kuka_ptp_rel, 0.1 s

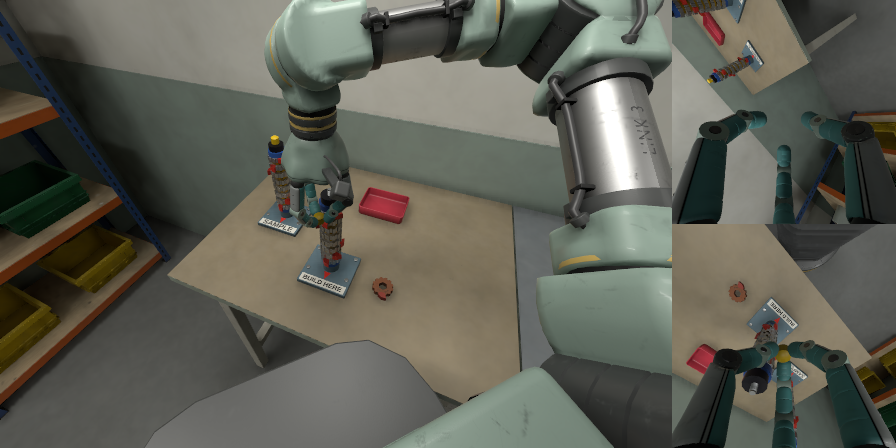R joints 121 33 -105 114 145 -99 47, 417 -128 238, 0 0 -100, 50 87 0, 13, tips 0 -15 146, 12 7 147, -12 7 146. L joints 100 76 -75 104 138 -83 5, 497 335 312, 46 -55 -70, -45 54 -71, 46, tips 0 31 147, 27 -15 147, -27 -15 147. Torso joints 314. Base. Head -22 45. Camera 100 -29 551, 65 -27 -71, -38 -93 0

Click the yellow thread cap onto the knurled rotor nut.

R: PTP_REL {A1 0.18, A2 0.41, A3 -0.23, A4 -3.22, A5 1.17, A6 -2.10, A7 -2.32}
R: GRIP(0.3)
L: GRIP(45.8)
